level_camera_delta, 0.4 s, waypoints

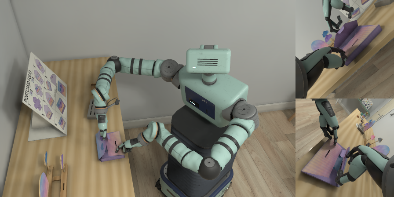R -182 1037 895, -1 100 10, 4 10 -99, 29, tips 13 11 91, 13 68 92, 5 37 62. L -69 1093 823, -19 98 -3, 96 19 19, 0, tips 27 -65 79, 24 -92 102, 4 -34 54. Base. Camera 1911, 2 67 75, 100 -3 0

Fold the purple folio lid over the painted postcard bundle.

R532532507480500498501t499500500i500500499m500500500 L504503501500500498500t501499499i500501500m500501500 B500500500
